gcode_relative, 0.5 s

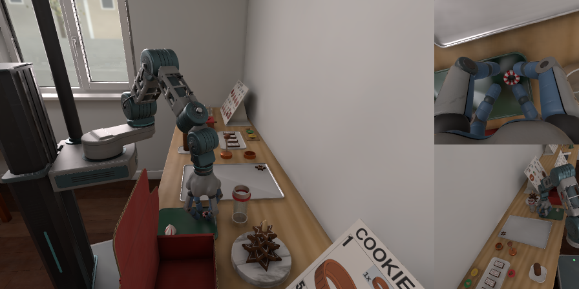R 366 -325 22, 1 0 -100, 25 -97 0, 36, tips 0 -28 158, 28 0 158, 0 28 157, -28 0 157. Base. Camera 190 -887 540, 33 85 -42, 93 -35 2

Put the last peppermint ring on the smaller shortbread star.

G91 G1 X7.6 Y-4.9 Z-1.0 A0.0 B0.0 C0.0 S36.6
